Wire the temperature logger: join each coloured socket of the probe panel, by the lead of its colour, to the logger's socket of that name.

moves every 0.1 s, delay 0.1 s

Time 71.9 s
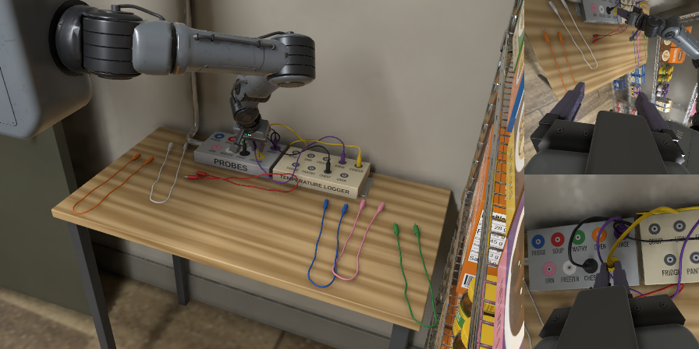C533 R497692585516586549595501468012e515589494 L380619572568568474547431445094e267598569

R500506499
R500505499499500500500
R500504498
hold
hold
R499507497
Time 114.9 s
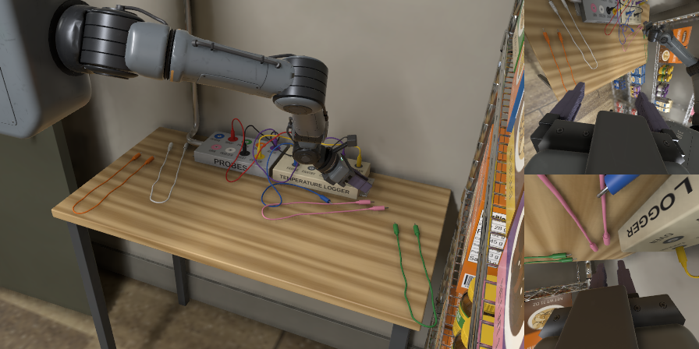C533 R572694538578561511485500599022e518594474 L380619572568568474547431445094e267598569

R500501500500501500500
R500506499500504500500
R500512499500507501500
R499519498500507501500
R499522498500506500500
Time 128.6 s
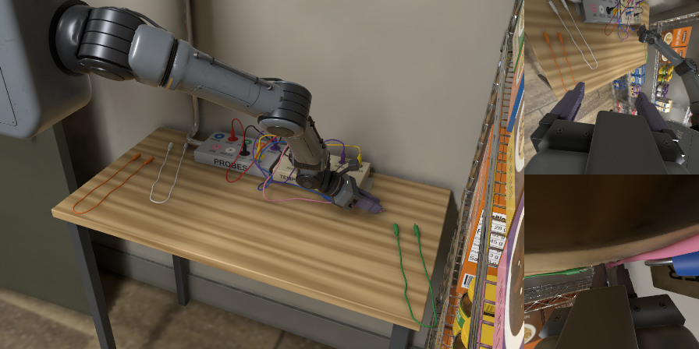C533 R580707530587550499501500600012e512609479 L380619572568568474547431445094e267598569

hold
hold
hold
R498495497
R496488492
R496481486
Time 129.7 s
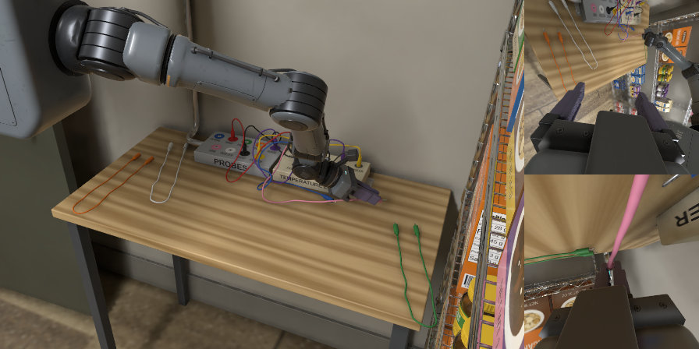C533 R576691525586551502501493600012e519594463 L380619572568568474547431445094e267598569

R489447505522501507500
R484444510524501509500
R473449519525502511500
R461460526525503512500
R451475532524503514500
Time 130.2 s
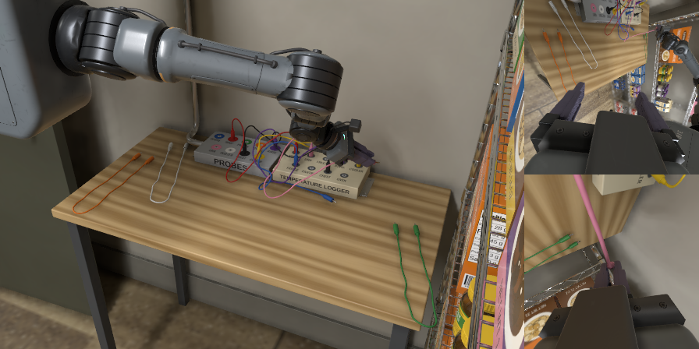C533 R565664531577559524509453588012e520579444 L380619572568568474547431445094e267598569

R446487536523504516500
R444494537521504518500e503502513
R443497538519505519500
R444498538518506520500
R444499537516506522500
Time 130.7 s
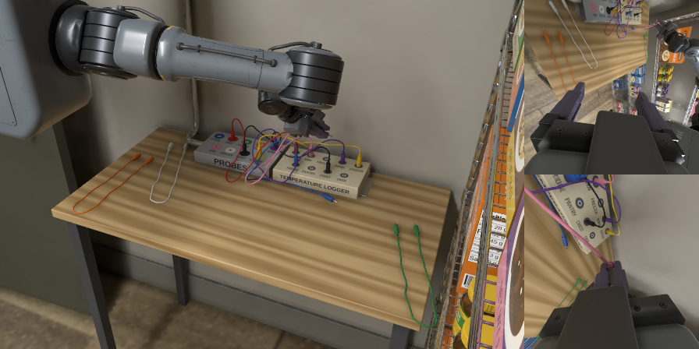C533 R535658550559567544535429561012e521582452 L380619572568568474547431445094e268598569

R444498537514507522500
R444497538513507522500
R445497538511508523500e498513537
R446498537508509523500e495513543
R446497538506509522500e492515546
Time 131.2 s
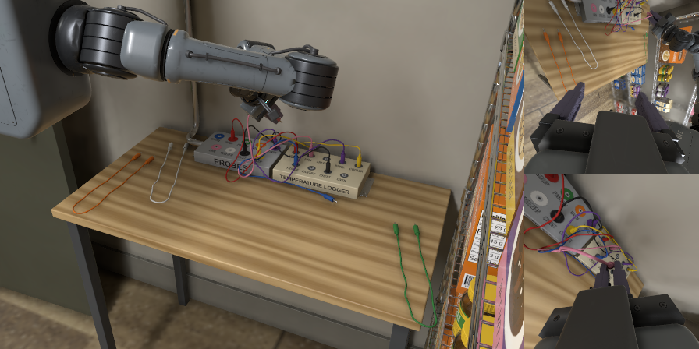C533 R505656571536576555571440537012e520589471 L380619572568568474548431445094e268598569

R445498539505509522500e488515547
R446499538503510522500e485515547
R447502538501511522500e481515547
R451514536500511521500e478518541
R457528531499511520500e477522532
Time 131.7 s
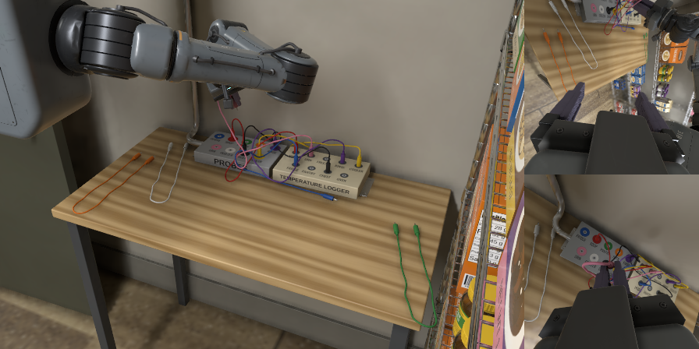C533 R475657592513583555595473518012e510598497 L380619572568568474548431445094e268598569

R470545521497511519500e480526518
R485556512496510516500e484527505
R496555505498507510500e488523498
R500547501
R502537499
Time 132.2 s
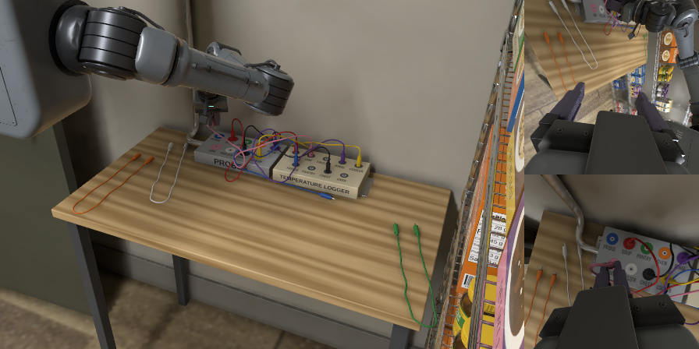C533 R463682600499587549600500502012e502611501 L380619572568568474547431445094e268598569

R502526498
R502513499
hold
R501500500
hold
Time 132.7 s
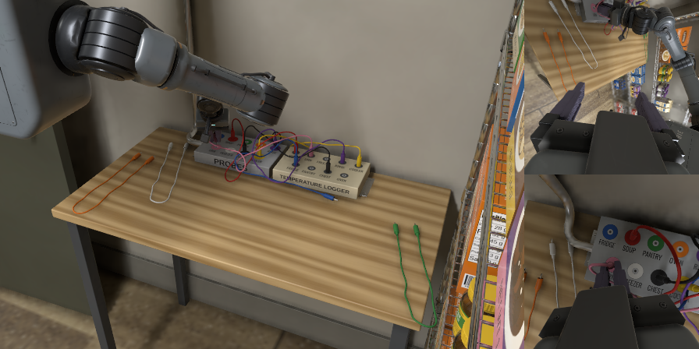C533 R464691600499587550600500502012e500614500 L380619572568568474547431445094e267598569

hold
R500502500
R500504500
R500505500
R500505500
R500505499
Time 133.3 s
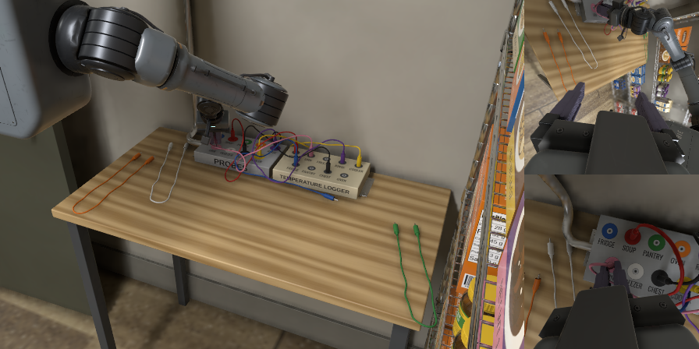C533 R464693600499587550600500502012e500614500 L380619572568568474548431445094e267598569

R500505498499500500500
hold
hold
R500508497499500500500
R501512496498500500500
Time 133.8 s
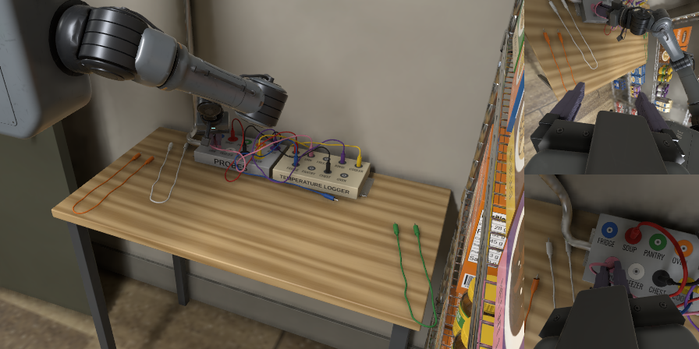C533 R464695600499587550600500502012e500615500 L380619572568568474547431445094e267598569

R501514494497500500500
R500515493
R500517492496500500500
R500516492
R500515491
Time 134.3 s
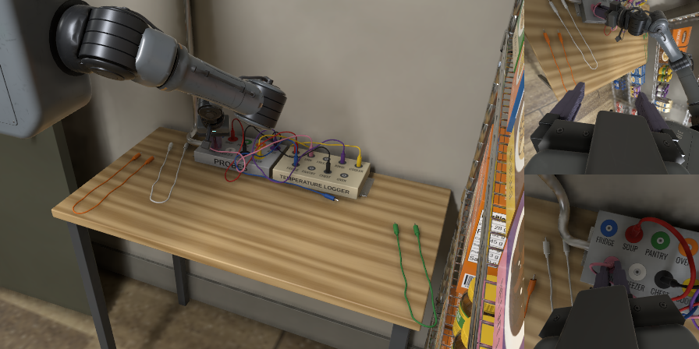C533 R464697600498587550600501502012e499616500 L380619573568568474547431445094e267598569

R500514492
R500511494497500499500
R500507496498500499500
R500504497499500500500
R500502499
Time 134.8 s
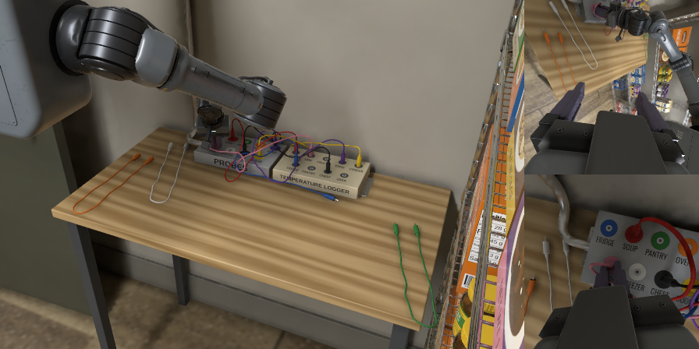C533 R464697600499587550600500502012e499616500 L380619572568568474547431445094e267598569

R500501499
hold
hold
R500501499500500500514
hold
hold
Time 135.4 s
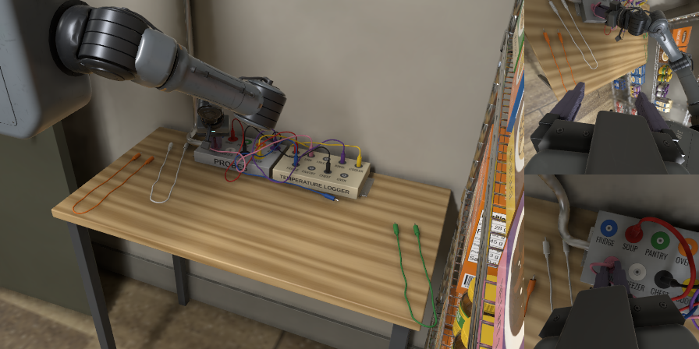C533 R464697600499587550600500502016e499616500 L380619572568568474547431445094e268598569

hold
hold
hold
R500494497e504495500
R500484491
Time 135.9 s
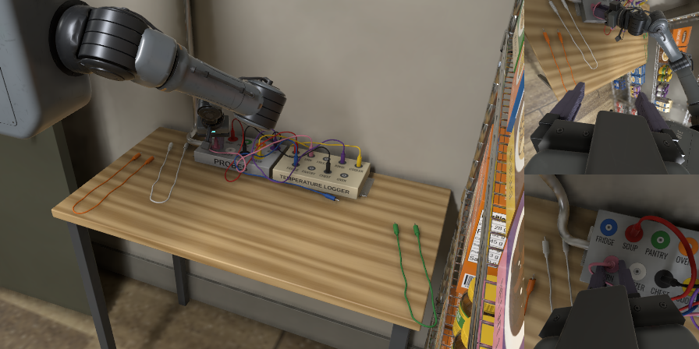C533 R464696599499587550600500502026e500615500 L380619572568568474548431445094e268598569

R501473485
R501464479
R501456475499498498500
R502450472499495496500e519476486
R509450469499488492500e521470484
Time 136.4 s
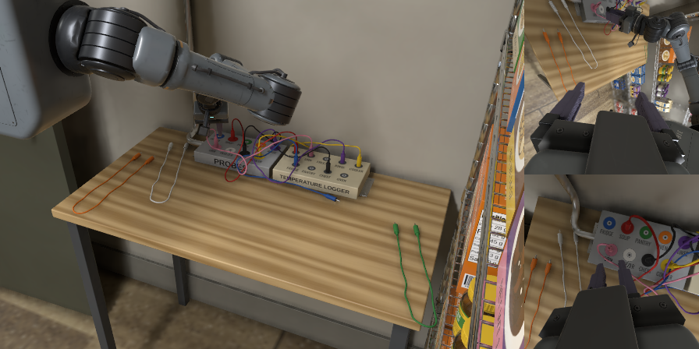C533 R464675587500587549600497506026e509607492 L380619572568568474547431445094e267598569

R521456465497478485500
R534468464496472480500
R546482466496470479500
R553494467495470480505
R556499468494469480500
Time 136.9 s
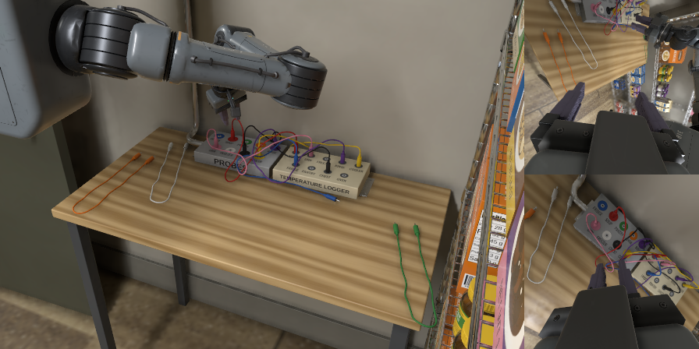C533 R484660568506589545579468552026e519591475 L380619572568568474547431445094e267598569

R557500470494469481510
R557500471493469481500
R557500470493468481515
R556500470492467482500
R556501470491466483505
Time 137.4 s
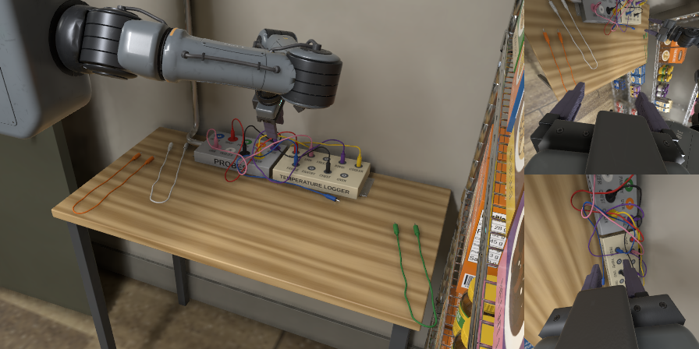C533 R516660552513591539520459589041e521581454 L380619572568568474547431445094e267598569

R556501471491466483500
R552509471491466483506
R545523472490466484500
R531540476489465485504
R512553484489465486500
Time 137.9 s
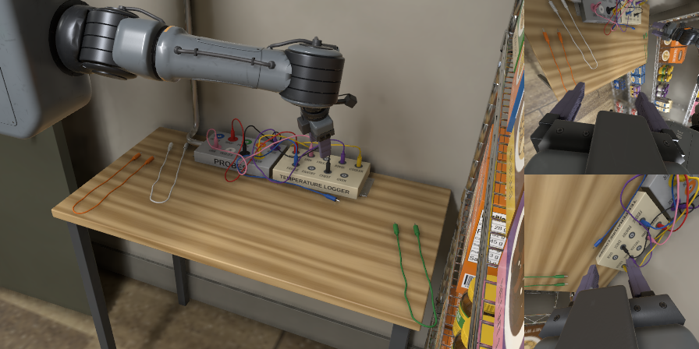C533 R542670537517593532451480585056e520578446 L380619572568568474547431445094e267598569

R498556491491468487500
R494551495492473489500e500516514
R495541496494481493500e500514515
R497529498497491497500e500510511
R497518497
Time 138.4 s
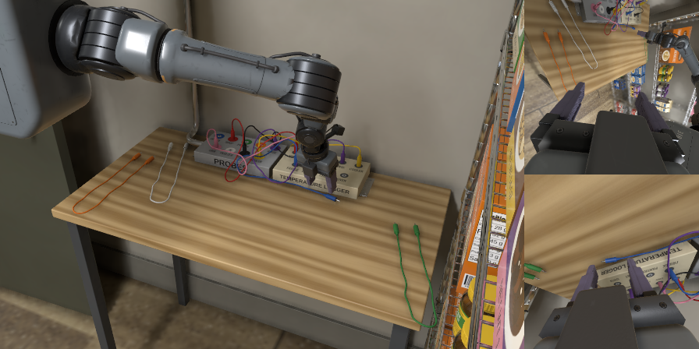C533 R540695533520594527419500558056e520586453 L380619572568568474548431445094e268598569

R499507499
hold
hold
hold
R504503505500501500490
R510508511
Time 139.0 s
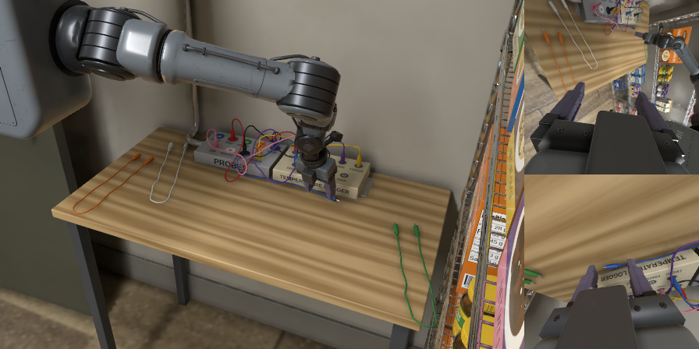C533 R540697533520594527419500559056e520588454 L380619572568568474547431445094e268598569

R515513516500502500500
R516517516
R512518513501501499500
R507516508501501499500
R503512503500501500500
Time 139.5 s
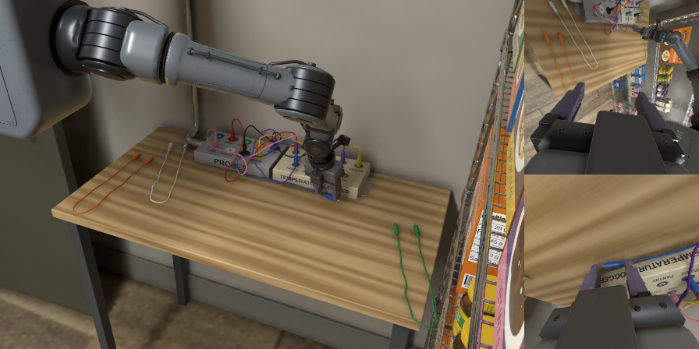C533 R547705541521594527421500561046e519595464 L380619572568568474548431445094e268598569

R502507502
R501503501
hold
R500500499500500500479
hold
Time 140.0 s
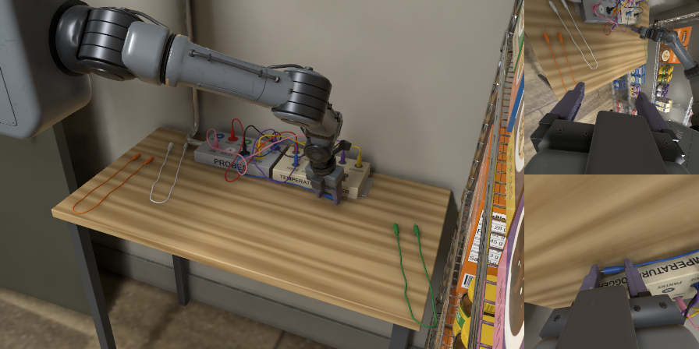C533 R548708541521594527421500561046e518596465 L380619572568568474547431445094e268598569

hold
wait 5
R500500500500500500494
hold
hold
R497500496500496500500
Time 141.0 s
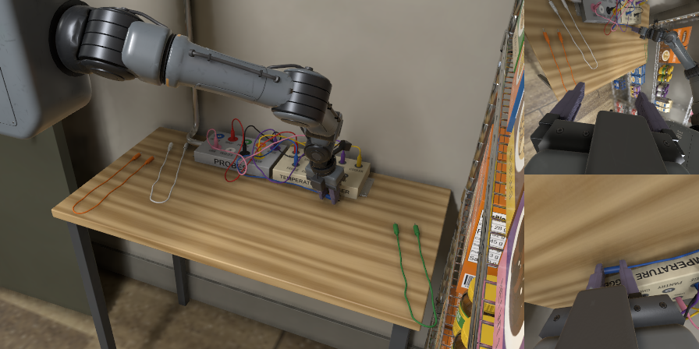C533 R548708541521594527421500561029e518596465 L380619572568568474547431445094e268598569

R494499492500491500500
R492498487500487500500
R490498485500485500500
R488500482500482500500
R486501481500481500500
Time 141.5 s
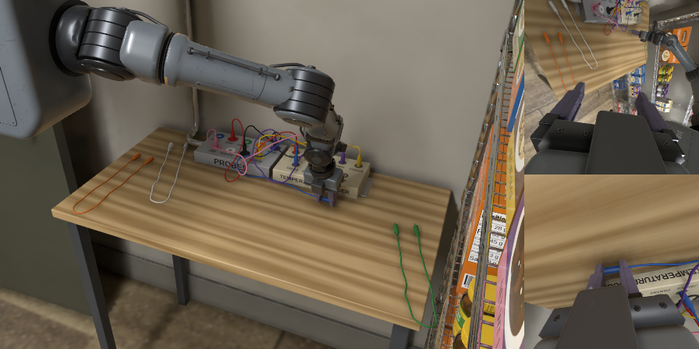C533 R544707535515594531410500543029e519592457 L380619572568568474547431445094e267598569

R488501483500482500500
R490501486500485501500
R492501489500488501500
R494501492500492500515
R497501496500496500500
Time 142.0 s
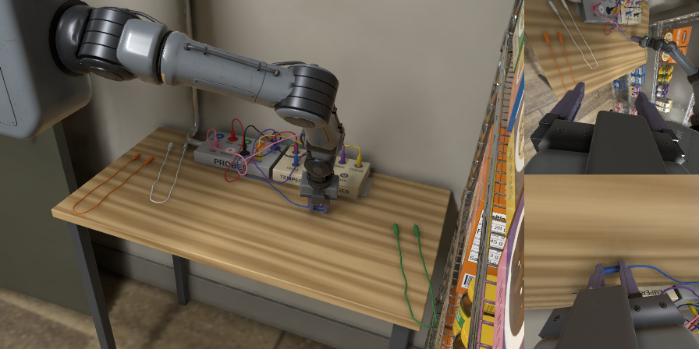C533 R538708527505594534401500515029e519589452 L380619572568568474547431445094e267598569

hold
hold
hold
hold
R501499500
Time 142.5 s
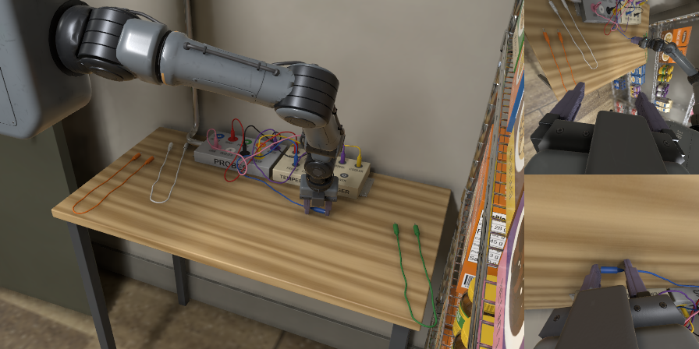C533 R538708527504594534401500513044e519589452 L380619572568568474547431445094e268598569

R500493500
R500486500
R501480500500500500503
R501479500
R500486500
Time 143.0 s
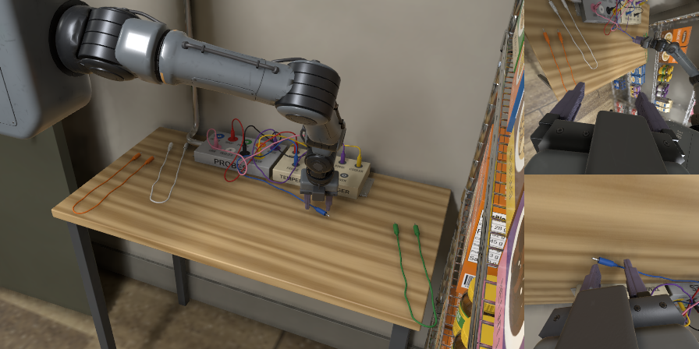C533 R538701527504594534401500514044e520585448 L380619572568568474547431445094e268598569

hold
R499500500500500500503
R500500500500500500503
R500500500
hold
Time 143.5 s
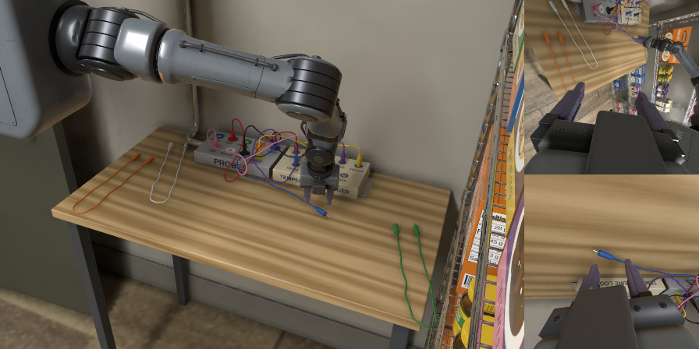C533 R538699527504594534401500514047e520584448 L380619572568568474547431445094e268598569

hold
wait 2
R501496500502507499503
R502493501504516499506
R503493500506525498500
R504494501507533497511
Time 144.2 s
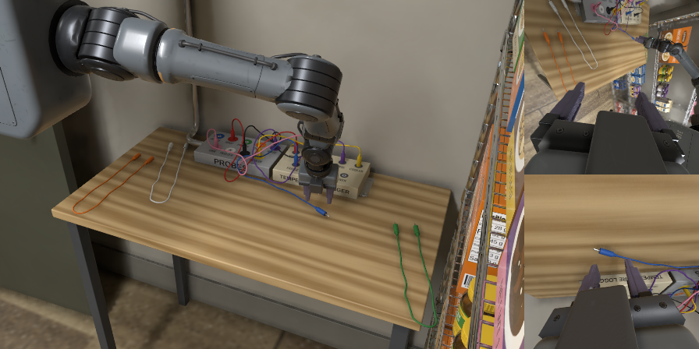C533 R539696527514592537406500535052e519583445 L380619572568568474547431445094e268598569

R504495500508539495500
R505496500508543493505
R504498500507544492500
R503499501506544491500e501520529
R502501500504542491500
